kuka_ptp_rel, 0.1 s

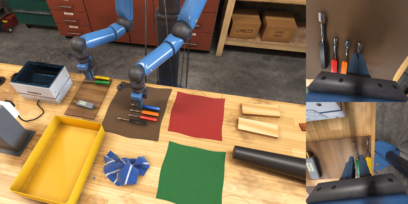R joints 32 -2 106 0 -104 -123, 370 -398 937, 0 0 -100, -100 -2 0, 17. L joints -35 28 59 0 -87 119, 508 -81 905, 0 0 -100, -100 10 0, 5. Torso joints 817. Camera 1181 131 1799, -61 -13 -78, -16 99 -4

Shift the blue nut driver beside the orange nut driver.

R: PTP_REL {A1 0.07, A2 0.00, A3 -0.01, A4 0.02, A5 0.01, A6 -0.07}
L: PTP_REL {A1 -0.08, A2 0.10, A3 -0.41, A4 -0.02, A5 0.31, A6 0.08}
L: GRIP(0.0)
